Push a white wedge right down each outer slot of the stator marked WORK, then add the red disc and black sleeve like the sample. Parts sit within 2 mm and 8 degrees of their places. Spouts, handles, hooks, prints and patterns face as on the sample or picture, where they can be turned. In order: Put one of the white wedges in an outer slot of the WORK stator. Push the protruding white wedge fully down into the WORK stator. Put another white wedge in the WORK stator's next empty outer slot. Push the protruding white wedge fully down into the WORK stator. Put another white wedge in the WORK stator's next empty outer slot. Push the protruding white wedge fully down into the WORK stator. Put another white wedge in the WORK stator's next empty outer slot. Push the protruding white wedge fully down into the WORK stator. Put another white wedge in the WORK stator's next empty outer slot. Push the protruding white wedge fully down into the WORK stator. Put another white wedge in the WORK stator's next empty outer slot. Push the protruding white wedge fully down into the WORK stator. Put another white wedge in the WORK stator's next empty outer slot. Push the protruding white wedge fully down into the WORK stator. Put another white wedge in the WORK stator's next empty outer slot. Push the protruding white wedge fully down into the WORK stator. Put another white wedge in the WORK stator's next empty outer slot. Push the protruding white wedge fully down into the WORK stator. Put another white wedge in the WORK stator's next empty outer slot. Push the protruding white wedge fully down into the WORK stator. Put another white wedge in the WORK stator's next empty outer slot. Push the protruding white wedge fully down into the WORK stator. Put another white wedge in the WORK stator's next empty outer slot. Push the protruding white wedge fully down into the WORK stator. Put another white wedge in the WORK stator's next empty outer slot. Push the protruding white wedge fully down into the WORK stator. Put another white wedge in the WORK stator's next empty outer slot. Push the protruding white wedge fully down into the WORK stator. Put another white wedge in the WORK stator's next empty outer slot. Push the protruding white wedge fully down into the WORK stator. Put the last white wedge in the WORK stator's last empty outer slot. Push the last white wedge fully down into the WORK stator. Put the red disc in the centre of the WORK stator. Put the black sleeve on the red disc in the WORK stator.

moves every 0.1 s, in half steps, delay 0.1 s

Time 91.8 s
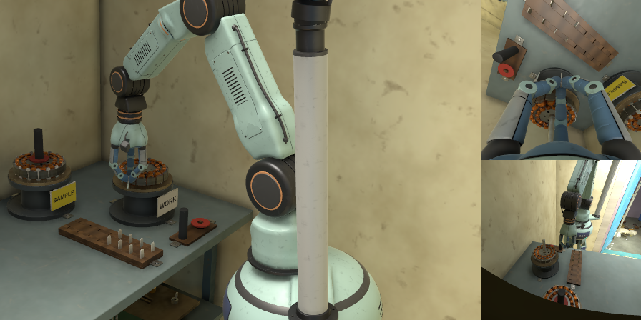C521 R442658617500600500409500542001t500493645i506505644m490506647e490544567

R550480556500464500500
R554486559502464499500
R554492559502464499500
R551498562500464500500
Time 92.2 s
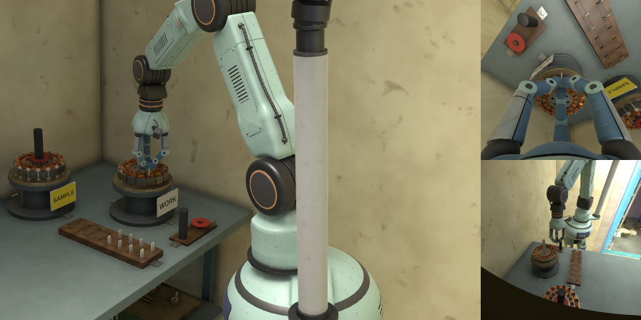C521 R454654629500600500401500516001t500493645i506505644m490506647e495542571

R546500565500464500500
R537502566501464497500
R529502572502464499500
R509502575502464499500
